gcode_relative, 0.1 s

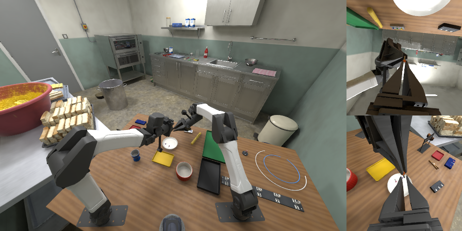R 455 -21 978, -25 83 -50, 85 44 29, 12. L 441 -3 992, 76 -54 -36, 59 81 4, 6. Camera -74 -2 1508, 79 -2 -62, -2 -100 0

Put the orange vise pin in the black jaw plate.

T1 G91 G1 X-0.1 Y-1.4 Z0.8 A-0.1 B0.2 C-0.3 S16.6
T2 G91 G1 X0.0 Y0.0 Z0.0 A0.0 B0.0 C0.0 S0.0
